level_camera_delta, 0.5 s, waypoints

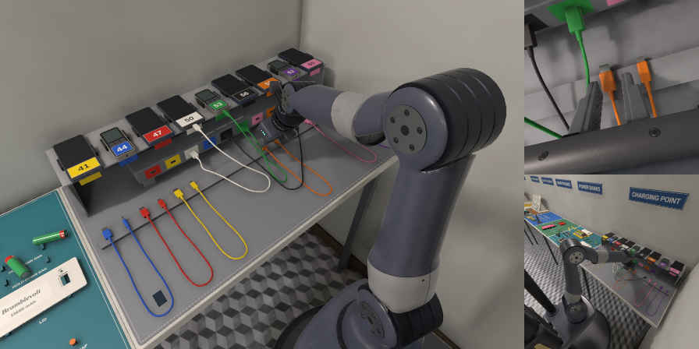R 2 556 652, -33 85 41, 77 0 63, 24. Base. Camera 597, -2 73 68, 100 2 0

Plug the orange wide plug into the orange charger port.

R492518500 B500500500
